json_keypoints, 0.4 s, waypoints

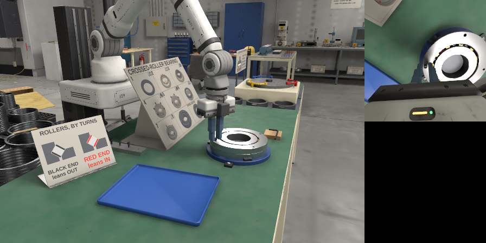R 628 -93 68, 0 0 -100, 42 91 0, 15. Base. Camera 1012 -834 389, -54 78 -31, 83 56 -1
{"arm": {"points": [627.6, -93.1, 187.5, 620.2, -108.9, 67.5, 635.2, -76.8, 67.6]}, "base": [0.0, 0.0, 0.000]}

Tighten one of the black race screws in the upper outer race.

{"arm": {"points": [627.8, -93.1, 186.4, 623.5, -102.1, 66.3, 632.2, -83.6, 66.4]}}
